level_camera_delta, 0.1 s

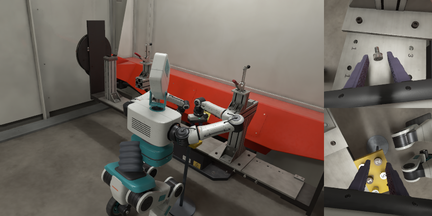R 294 854 1473, 0 100 0, -95 0 -30, 40. L 129 1004 1943, -51 82 25, 44 0 90, 48. Base. Camera 1043, 3 41 91, 100 -7 0

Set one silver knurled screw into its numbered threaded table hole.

R500500500 L498506500500500500500 B500500500
